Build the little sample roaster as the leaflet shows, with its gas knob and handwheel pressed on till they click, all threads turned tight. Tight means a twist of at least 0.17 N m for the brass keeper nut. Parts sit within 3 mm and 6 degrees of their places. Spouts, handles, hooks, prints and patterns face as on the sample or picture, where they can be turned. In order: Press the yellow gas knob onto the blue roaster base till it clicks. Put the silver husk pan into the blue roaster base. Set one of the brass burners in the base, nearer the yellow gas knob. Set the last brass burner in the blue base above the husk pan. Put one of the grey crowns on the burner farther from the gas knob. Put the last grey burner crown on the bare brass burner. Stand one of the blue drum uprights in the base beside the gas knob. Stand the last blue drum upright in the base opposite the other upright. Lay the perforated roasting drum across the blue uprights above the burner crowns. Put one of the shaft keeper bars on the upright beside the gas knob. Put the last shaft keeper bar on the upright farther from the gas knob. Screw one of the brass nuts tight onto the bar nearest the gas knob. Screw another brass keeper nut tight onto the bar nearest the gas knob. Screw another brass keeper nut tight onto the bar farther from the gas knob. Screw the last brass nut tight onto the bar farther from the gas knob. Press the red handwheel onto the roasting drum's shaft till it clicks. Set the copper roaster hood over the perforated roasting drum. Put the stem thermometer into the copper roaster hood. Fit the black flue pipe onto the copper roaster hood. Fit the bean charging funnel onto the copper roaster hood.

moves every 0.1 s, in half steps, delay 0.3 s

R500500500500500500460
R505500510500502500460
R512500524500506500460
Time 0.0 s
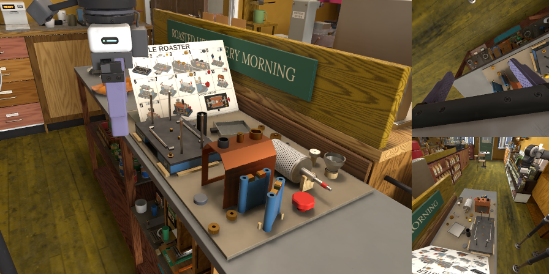C527 R473547354500600500477500597110e409506292

R523500545500510500500
R532500566500514500460e577486522
R540500584500516500460e598488529
R547500594500518500470e616498539
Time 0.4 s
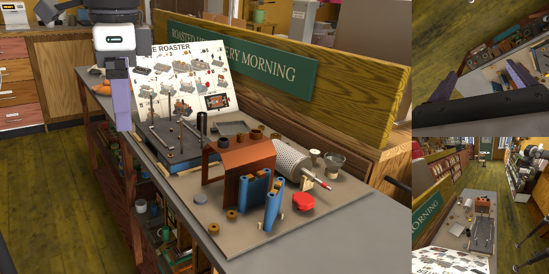C527 R474547357500600500480500598090e411505292

R550500599500520500500e616494549
R550500603501522498500e618504556
R550500603501522498500e608502564
R550500603503522499500e598498573
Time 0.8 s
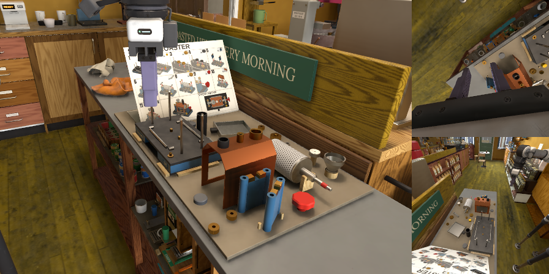C527 R481547371499600499489501599040e429502298

R551500601502522501500e596506578
R551500601500520500500e588504583
R551500601501520498500
R551498601501520498500e564490589
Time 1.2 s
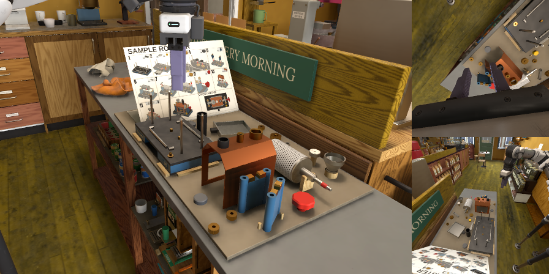C527 R492547394499600500507500600038e451502311

R551498601501522498500e569512593
R551500601501522498500e564518596
R551502601501522498500
R551500601501520498500
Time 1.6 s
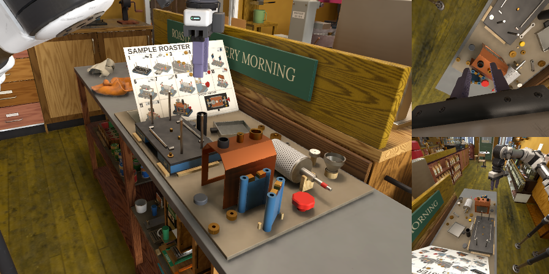C527 R502547414499600500521501598038e467501329

R549506601503520499500
R550514599503522499500
R549532594501524498500
R546550586500524500500
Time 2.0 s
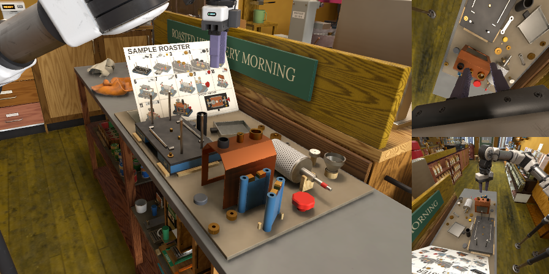C527 R512547435500600499535501594038e479503349

R538572573500524500500
R532588555501522498500
R522602537501518498500
R514610520503516499500
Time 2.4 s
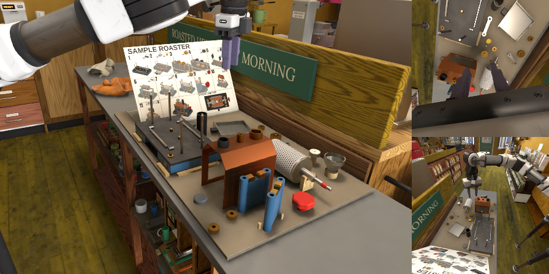C527 R520553452499600499548501588038e484506370

R507614509503514499500
R504614501501514498500
R503612499500514500500
R501612498500512500500
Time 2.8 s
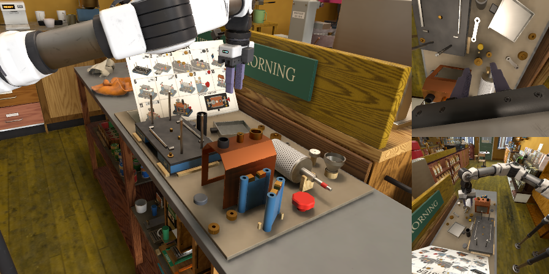C527 R524575461500600500561500580038e487516378

R500608500500510500500
R500598500500510500500
R500578500501508498500
R501556498
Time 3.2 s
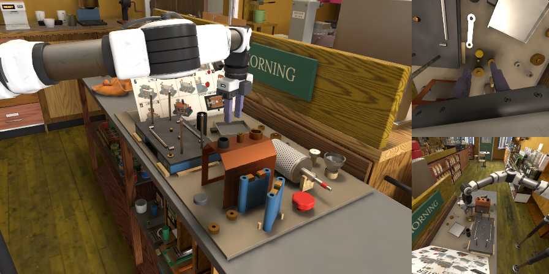C527 R525598461500600500568500574038e489527378

R500530500
R502512501
hold
R500500500
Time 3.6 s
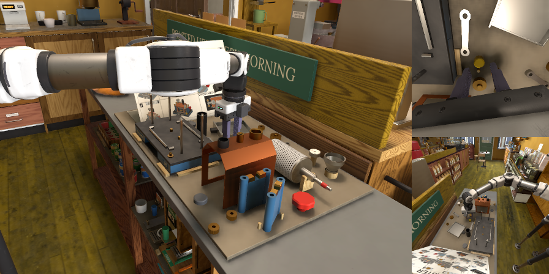C527 R525612461500600500571500571038e490535379

hold
R500502500
R498508499500502500500
R496518500
R496528500
R496532500501500503500
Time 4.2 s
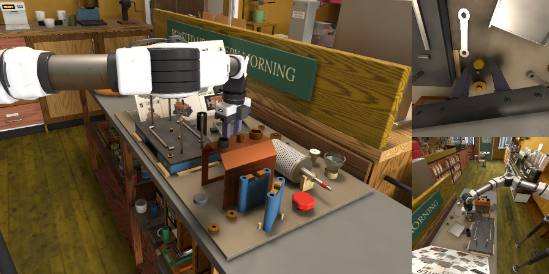C527 R525613461500600500571500571038e490536379

R496528500
R496520500
R497510501
R500504500
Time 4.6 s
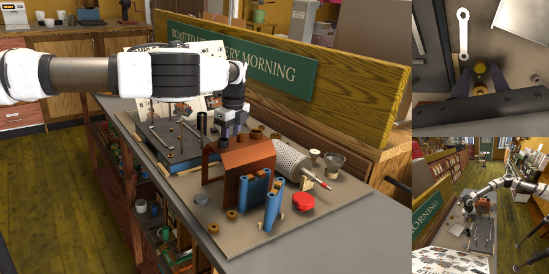C527 R524617461500600500571500570038e490538379

R500500500500500500462
hold
R500500500
hold
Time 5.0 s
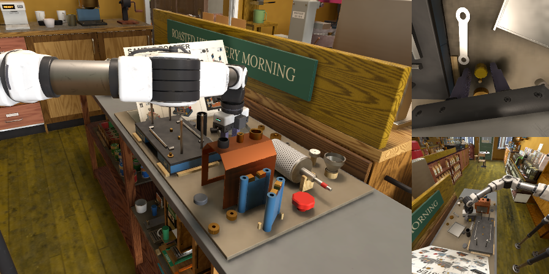C527 R523620461499600500571500570038e490540379

hold
hold
hold
hold
R500482500
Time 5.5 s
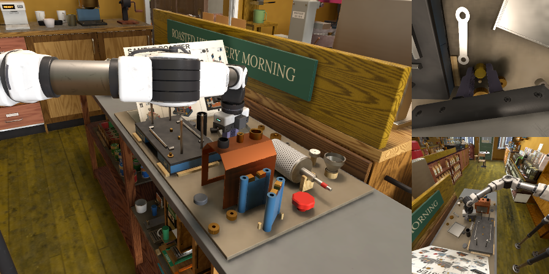C527 R523620461499600500571500570024e490540379

R500462500500502500500
R500432500500512500500
R500412500500526500500
R501394498500536500500
R499388497500544500500
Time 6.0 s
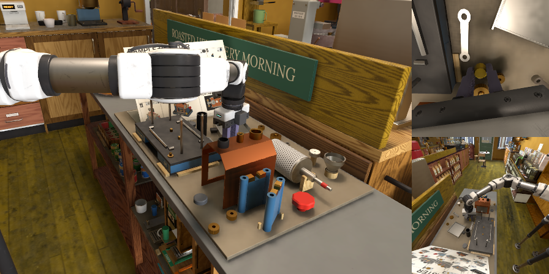C527 R523616461499600500572500570023e490538379

R491386495500550500500
R480390490499556502500
R460410480499562502500
R441436469499568502500
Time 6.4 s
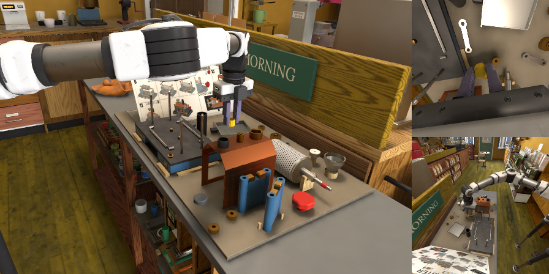C527 R523595460500600501588500548023e489527377

R423466460500570500500
R411488453499572502500
R406500449499572502500e484480431
R404502448499572502500e486494432
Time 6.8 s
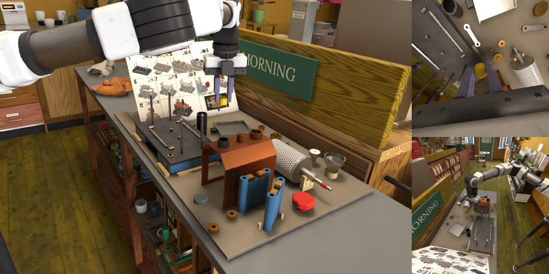C527 R516579457500600501599500513023e487515371

R404502448499570502500e489512434
R404502450501570503500e485502440
R409510454501572503500e482494448
R418526457499570502500e491514458
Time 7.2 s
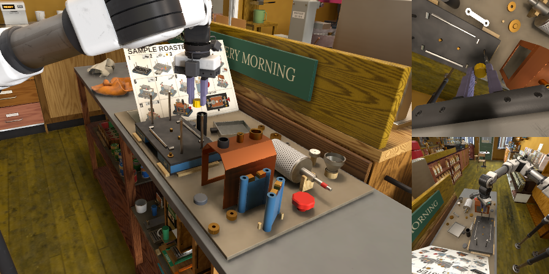C527 R496577446501600501591500458023e483510357

R450560470499558502500e503540469
R482590480500542500500e511550487
R507604488500524500500
R515596489
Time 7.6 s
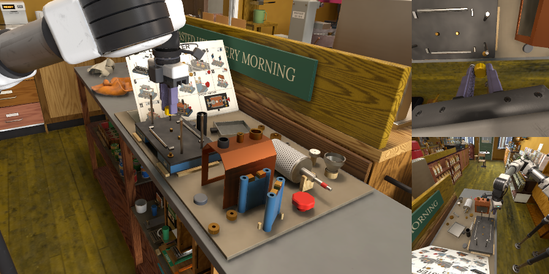C527 R479581436500600501561500421023e480510347

R514572492
R508548497
R503524499
hold
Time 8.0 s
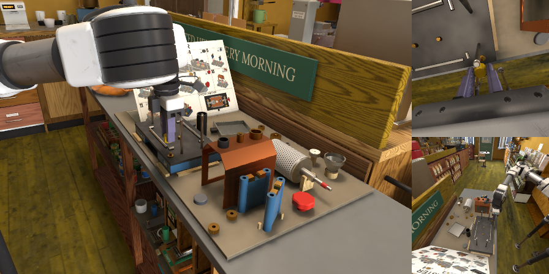C527 R479598434500600501549500413023e483520345

hold
hold
R500500500
R502504501
R502506501
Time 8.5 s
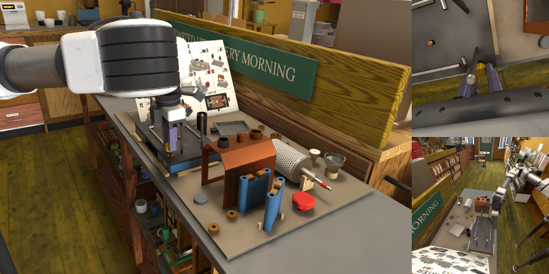C527 R480604433501600501549500413023e483523345

R502510501
R500510500
R500512500
R500512500
R500514500
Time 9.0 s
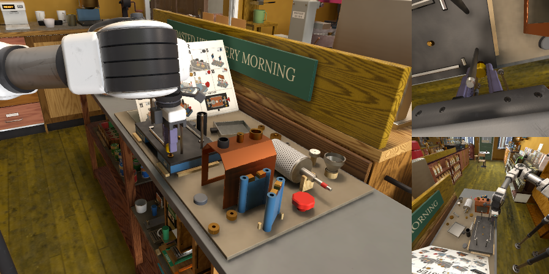C527 R481605433501600501549500413023e483524345

R500512500
R500508500
hold
hold
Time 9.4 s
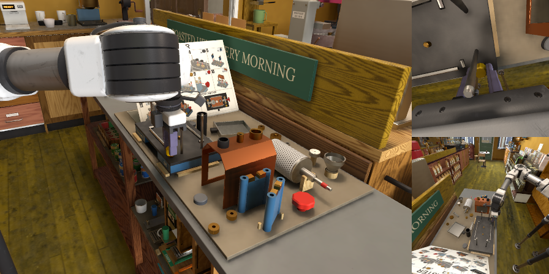C527 R480608433500600501549500413023e484525345

R500504500
R501506498
R501508498
R500510500
R500512500
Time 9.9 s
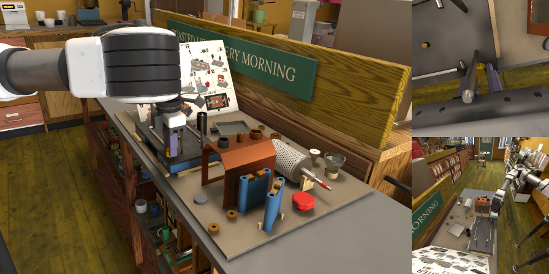C527 R481609433501600501549500413023e484526345

hold
hold
R500506500
R500500500
R500498500
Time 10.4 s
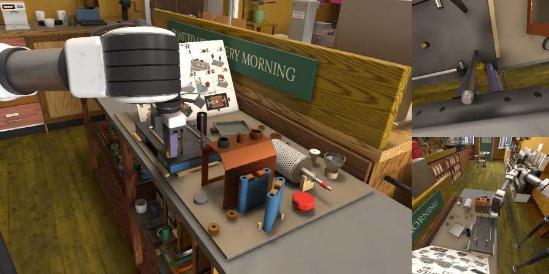C527 R481609433501600501549500413023e484526346

hold
hold
R500498500500498500514
hold
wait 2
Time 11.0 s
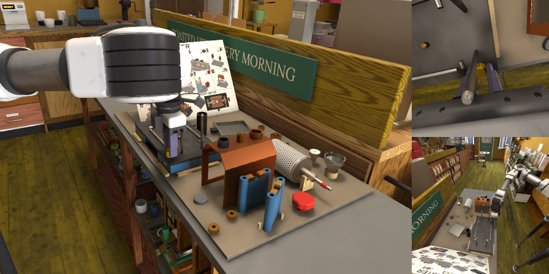C527 R481609433501600501549500413023e484526345

hold
hold
hold
R500500500
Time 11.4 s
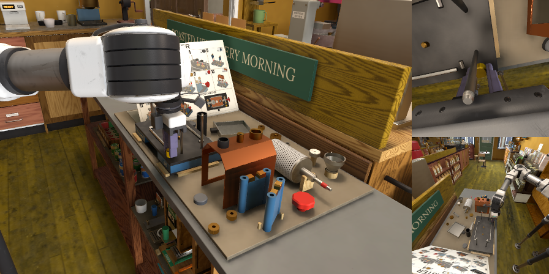C527 R481609433501600500550500413023e484525346

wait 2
R500484500
R500466500
R500440500
R498422499
R500404500
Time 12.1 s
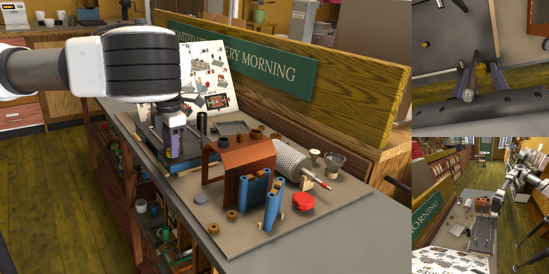C527 R481608433501600500550500413037e484525345

R501398503
R511406521499504504500
R524428544500508506504
R538466568499510508500
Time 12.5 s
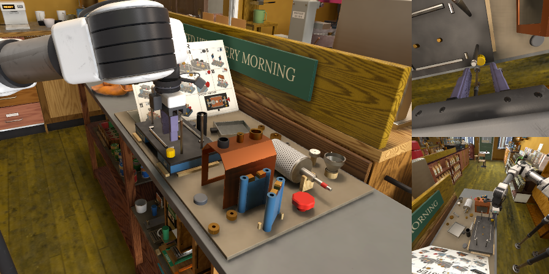C527 R481593433501600501550500413037e481517344

R547502583496512509500
R553524591496514509500
R553528591496514509500
R553530591499514508500
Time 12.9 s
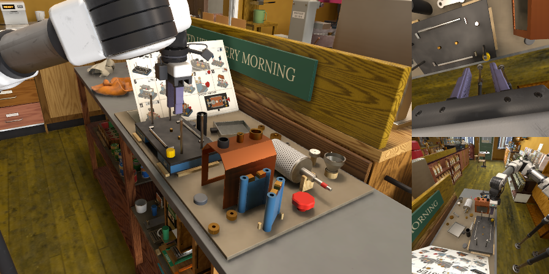C527 R485578441498600500546501411041e482511350

R553530591497514507500
R553532591497514507500
R553532591497514507500
R553534591497514507500
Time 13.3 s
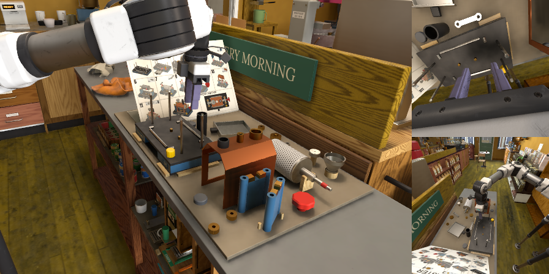C527 R495583459490600498538502407041e487517370

R551536591497514507500
R547548583497512507500
R540564569498510506500
R526580542499508502500
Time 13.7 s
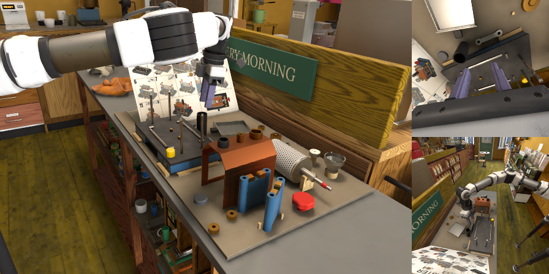C527 R504589475485599497530501404041e487525393

R511584517
R504570501
R498546499
R500522500
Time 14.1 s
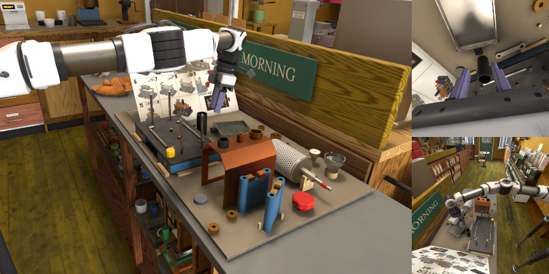C527 R512601491479598496521501402041e481535415

hold
hold
hold
R498510499
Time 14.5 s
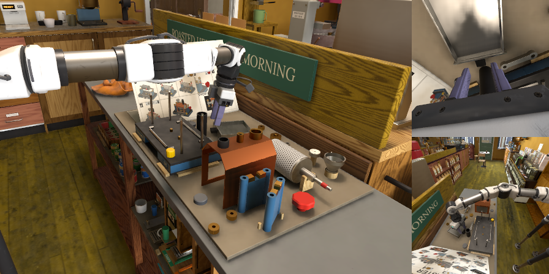C527 R513611491479598496521501402041e481541415

R496522499
R496534499498498499500
R496538500
R496534500
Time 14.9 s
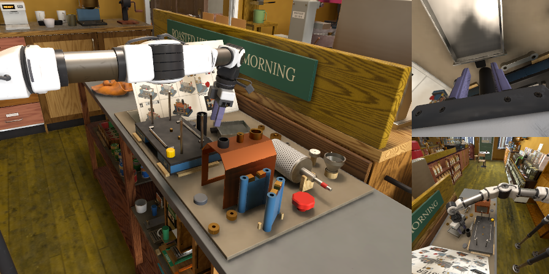C527 R512613491479598496521501402041e481541415

R496526499
R499514497
hold
hold
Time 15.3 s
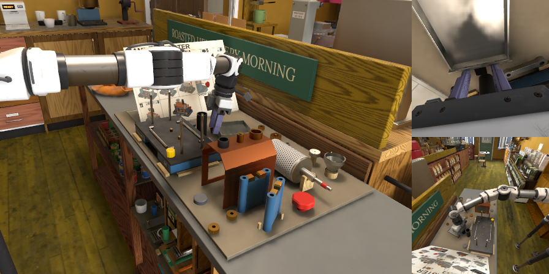C527 R512619491480598495522500402041e480544416

R502500501500500500460
hold
hold
hold
hold
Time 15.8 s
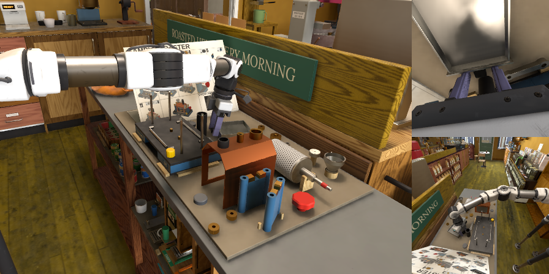C527 R511621491480598495522500402041e480545416

hold
hold
hold
R502482501
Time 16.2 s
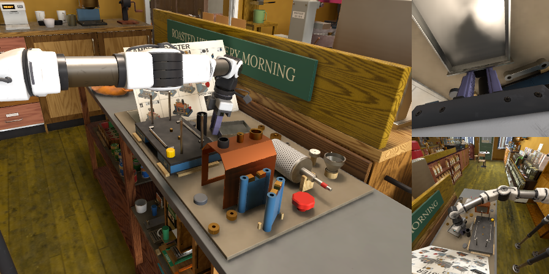C527 R512621491480598495522500402022e480545416

R502462501
R504432501
R500412500
R493398495500498500500
R479404488500496500500
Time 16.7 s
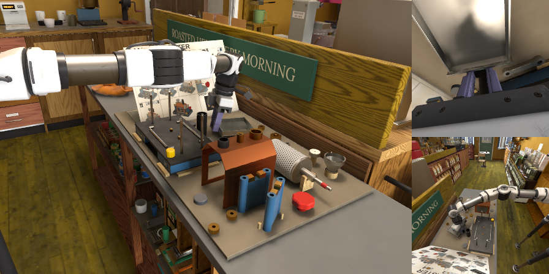C527 R512616491480598495522500402022e480544416

R450434468500494500500
R421468448500492500500
R404490437500492500500
R401496436499492502500
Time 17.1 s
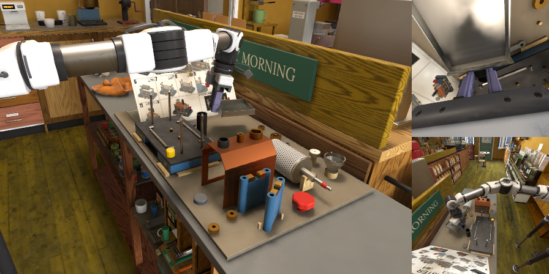C527 R509598489480598495523500403022e482534412

R401500436499492502500
R402500436500490500500
R402500436500490500500
R400498437500492500500e503492443
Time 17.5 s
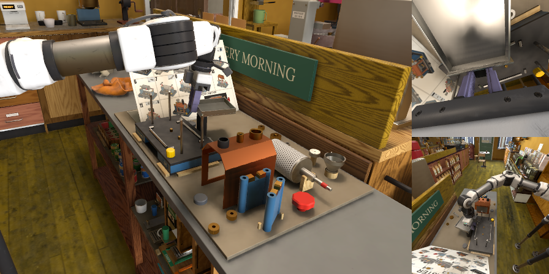C527 R491595477480598494528500404022e487527393

R402498436499492502500e501492449
R402500436499492502500
R402498436499490502500
R400498437500490500500
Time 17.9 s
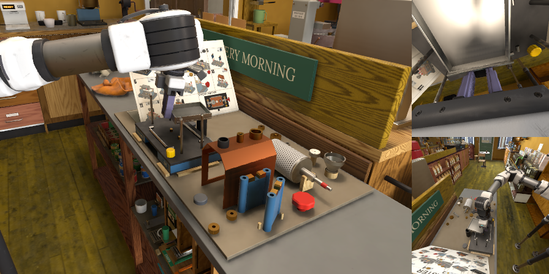C527 R472595464481598493534500406022e489524380

R402498438500492500500
R402500438500492500500
R402506438499492502500
R405516442499490502500e501506492
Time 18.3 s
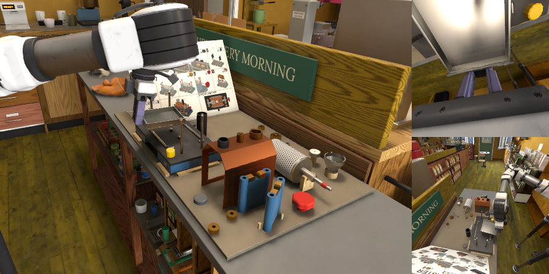C527 R452595451481598491540500408022e488521371

R423546451500490500500
R444574463500492500500
R471590480500494500500
R495588496500496500500
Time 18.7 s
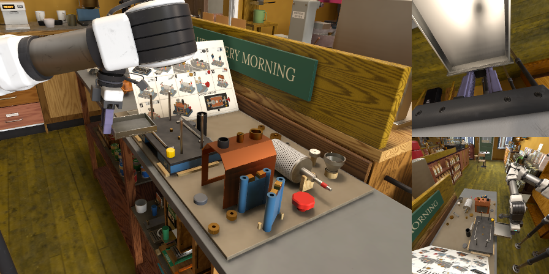C527 R433597439482598490546499411022e487519367

R514562508
R521532512
R517510511
R507502505501498498500
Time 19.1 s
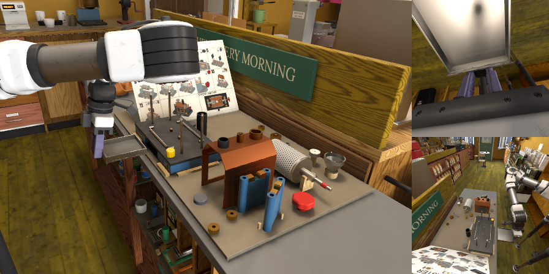C527 R428614435481598489549499413022e489527371

hold
hold
hold
R506500496502496501500
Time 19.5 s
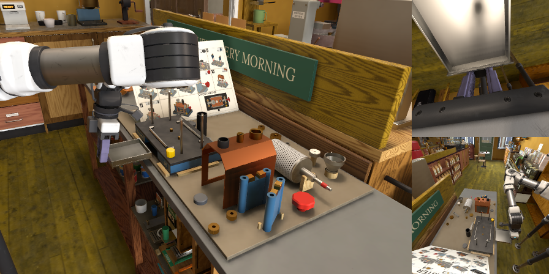C527 R431617437482598489549500413022e489529372

R510500491503492499500
R513500488501490498500
R512498492501492498500
R508498495
R503498499501498498500
